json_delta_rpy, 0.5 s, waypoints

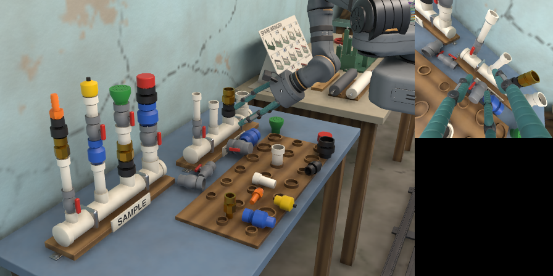R 556 -7 921, 76 14 -63, 65 -13 75, 57. Base. Camera -55 1245 1504, 46 -78 -43, -86 -51 0

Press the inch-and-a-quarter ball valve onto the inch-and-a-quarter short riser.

{"arm": {"position": {"x": -34.2, "y": -25.1, "z": -57.8}, "rotation": {"roll": -14.1, "pitch": 16.1, "yaw": -3.0}}}
